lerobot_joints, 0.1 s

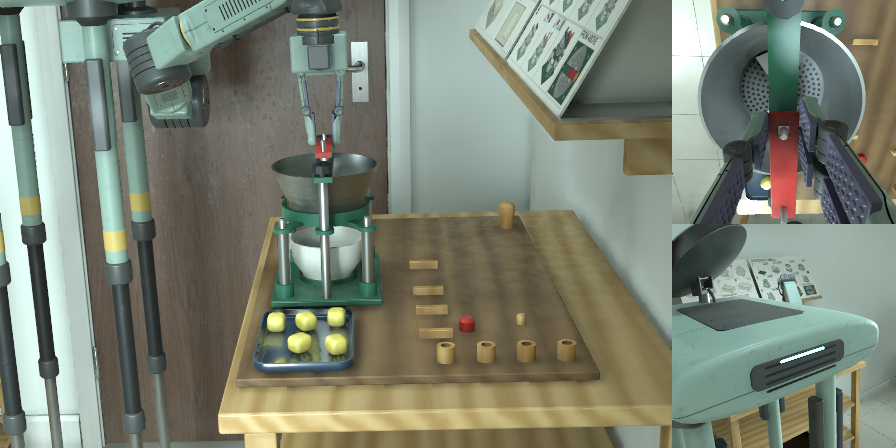R joints 92 109 -72 60 -82 113 -118, 522 -526 254, 2 -2 -100, 100 -1 2, 23. Torso joints 617. Base. Camera 549 -2126 589, -1 96 -29, 100 0 -3
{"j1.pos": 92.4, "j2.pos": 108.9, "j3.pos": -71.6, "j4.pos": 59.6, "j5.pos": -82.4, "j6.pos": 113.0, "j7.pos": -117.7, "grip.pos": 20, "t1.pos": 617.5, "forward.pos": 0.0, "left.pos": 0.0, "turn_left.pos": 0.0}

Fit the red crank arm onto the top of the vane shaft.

{"j1.pos": 91.6, "j2.pos": 109.7, "j3.pos": -73.6, "j4.pos": 58.2, "j5.pos": -81.1, "j6.pos": 113.3, "j7.pos": -118.3, "grip.pos": 0, "t1.pos": 617.9, "forward.pos": 0.0, "left.pos": 0.1, "turn_left.pos": 0.0}
